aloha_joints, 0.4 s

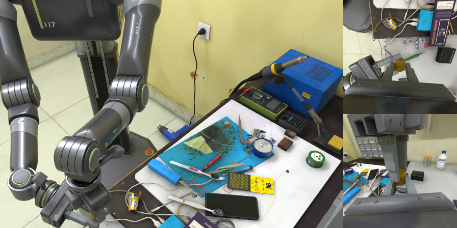R joints 40 -11 44 78 -52 -92, 659 128 146, 35 92 -17, 93 -36 0, 29. L joints 55 0 57 6 -110 -35, 660 128 177, 0 0 -100, 75 66 0, 32. Torso joints 766. Camera 1022 301 836, -72 1 -69, 1 100 0
[0.956, -0.004, 0.996, 0.104, -1.911, -0.603, 0.29, 0.690, -0.190, 0.775, 1.365, -0.905, -1.610, 0.26, 0.766]

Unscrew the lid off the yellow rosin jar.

[0.954, -0.001, 1.003, 0.106, -1.911, 0.274, 0.00, 0.691, -0.191, 0.775, 1.357, -0.906, -1.603, 0.00, 0.766]
